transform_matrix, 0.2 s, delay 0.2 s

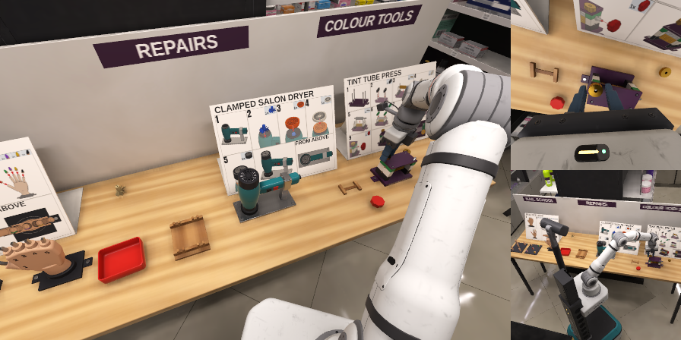R 689 -119 98, 1 -1 -100, 79 -61 1, 35. Base. Camera 1 170 669, 65 17 -74, 25 -97 0
matrix: 0.610 0.793 0.006 0.689 0.793 -0.610 -0.010 -0.119 -0.004 0.011 -1.000 0.098; gripper: 0.035
base: 0.000 0.000 0.000

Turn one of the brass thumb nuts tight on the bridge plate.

matrix: -0.306 0.952 0.000 0.689 0.952 0.306 -0.013 -0.119 -0.013 -0.004 -1.000 0.097
